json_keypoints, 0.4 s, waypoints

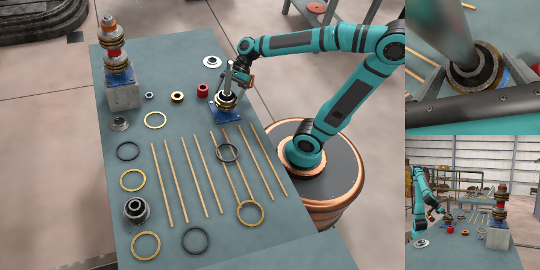R 445 -183 95, 56 43 -71, 61 -80 -1, 99. Camera 890 746 1111, -22 -58 -79, -95 30 4
{"arm": {"points": [377.4, -234.7, 179.6, 408.4, -135.3, 95.2, 480.8, -230.2, 94.4]}}

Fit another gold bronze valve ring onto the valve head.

{"arm": {"points": [377.3, -234.0, 178.6, 405.0, -130.5, 94.1, 483.8, -233.9, 93.3]}}
